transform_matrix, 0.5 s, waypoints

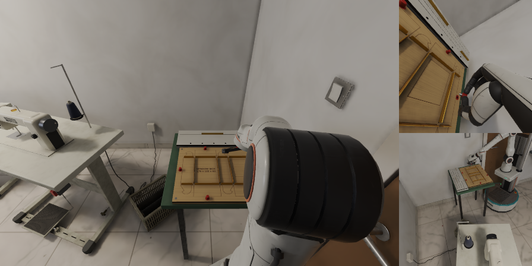R 427 -378 882, -26 -36 -90, 77 -64 3, 0, tips 24 50 154, 26 79 157, 9 63 91, -14 60 82, -31 58 74. Base. Head -23 36. Camera 21 121 1473, 75 -32 -59, -39 -92 0
matrix: 0.585 0.768 -0.261 0.427 0.680 -0.640 -0.358 -0.378 -0.442 0.033 -0.896 0.882; gripper: 0.000; thumb: 0.024 0.050 0.154; index: 0.026 0.079 0.157; middle: 0.009 0.063 0.091; ring: -0.014 0.060 0.082; little: -0.031 0.058 0.074
base: 0.000 0.000 0.000
head: -0.400 0.627

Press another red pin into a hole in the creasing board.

matrix: 0.463 0.779 -0.422 0.419 0.490 -0.622 -0.610 -0.418 -0.739 0.076 -0.670 0.864; thumb: 0.025 0.054 0.153; index: 0.026 0.076 0.155; middle: 0.009 0.063 0.092; ring: -0.015 0.060 0.081
